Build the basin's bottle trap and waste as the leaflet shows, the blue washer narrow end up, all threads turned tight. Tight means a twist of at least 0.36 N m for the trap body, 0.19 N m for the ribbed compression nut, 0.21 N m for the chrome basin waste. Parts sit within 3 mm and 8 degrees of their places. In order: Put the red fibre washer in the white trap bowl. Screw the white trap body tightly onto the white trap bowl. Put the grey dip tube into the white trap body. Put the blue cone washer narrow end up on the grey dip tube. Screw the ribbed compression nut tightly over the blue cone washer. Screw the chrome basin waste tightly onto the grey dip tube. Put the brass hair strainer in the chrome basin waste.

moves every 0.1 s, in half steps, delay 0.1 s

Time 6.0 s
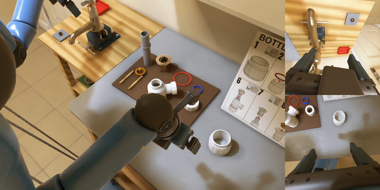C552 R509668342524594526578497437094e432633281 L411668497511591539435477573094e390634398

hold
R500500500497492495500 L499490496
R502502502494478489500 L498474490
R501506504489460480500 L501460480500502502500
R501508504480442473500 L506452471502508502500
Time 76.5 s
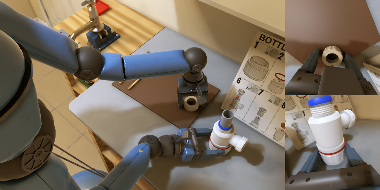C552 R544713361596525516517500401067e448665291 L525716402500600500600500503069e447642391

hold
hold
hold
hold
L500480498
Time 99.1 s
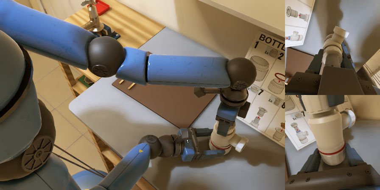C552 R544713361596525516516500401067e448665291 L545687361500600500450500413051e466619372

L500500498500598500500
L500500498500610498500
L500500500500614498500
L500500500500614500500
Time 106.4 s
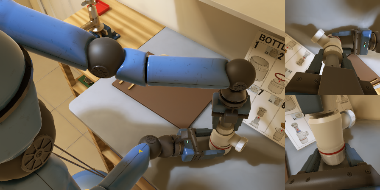C552 R544713361596524516516500401067e448665291 L545688362500600501403499523050e466619372

L498500500500564498500
L498500500498556500500
L500500500498548500500
L500500500500540500500
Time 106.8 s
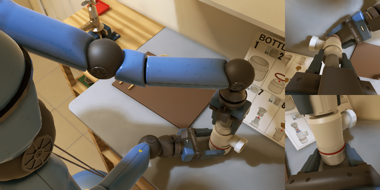C552 R544713361596524515516499401067e448665291 L545688362500600501424500565050e466620372

L500500500500534500500
L500500500500528500500
L498500500500522500500
L498498500500516500500
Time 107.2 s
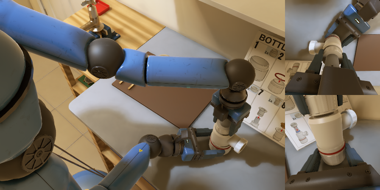C552 R544713361596524515515499401067e448665291 L545688362500600501440499580050e466619372

L498500500500510500500
hold
L500500500500506500500
hold
R500498502500496498527 L498498500500506500522
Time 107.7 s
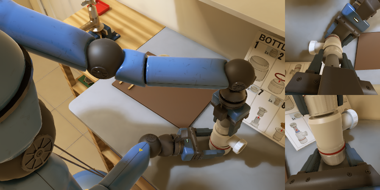C552 R544713361596525514514499401067e449665291 L545688362500600501443500582050e466620372

hold
hold
hold
hold
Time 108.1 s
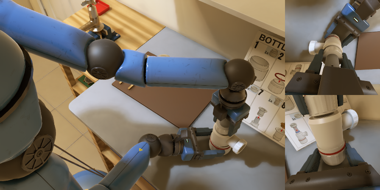C552 R544712362596524514515499401077e449665292 L544688362501600501444500583050e465620372

hold
hold
hold
R482494495 L502484502500498500500
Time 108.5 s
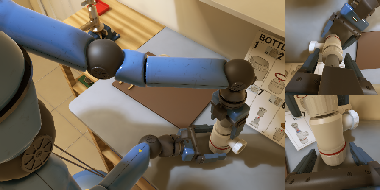C552 R544713362596524516516499401094e448665291 L544688361500600501446500584072e465620372

R465488493 L504472503500494498500
R462478494500498498500 L512478512501476494500
R468464495503498494493 L519490523499456492503
R475436494504500486500 L523498538498438488500
